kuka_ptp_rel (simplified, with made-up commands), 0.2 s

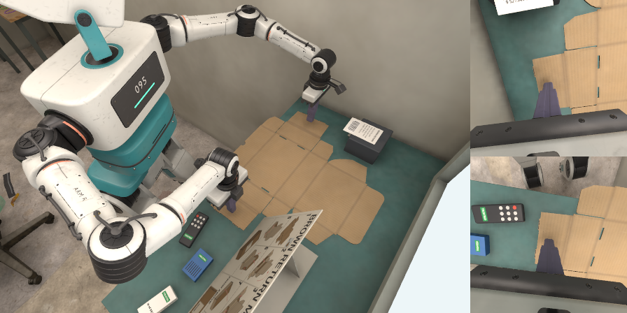R joints 93 28 -111 108 -94 71 -80, 397 -92 28, 0 0 -100, 33 94 0, 0. L joints 80 46 -91 66 87 -80 1, 560 366 29, -1 0 -100, -34 -94 0, 0. Torso joints 336. Base. Camera 590 -420 826, -25 53 -81, 94 34 -7

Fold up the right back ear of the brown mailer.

R: PTP_REL {A1 -0.98, A2 -0.88, A3 -1.85, A4 -1.42, A5 -1.02, A6 -2.03, A7 -0.15}
L: PTP_REL {A1 -1.61, A2 -0.82, A3 -0.19, A4 -1.54, A5 -0.27, A6 1.64, A7 -0.63}
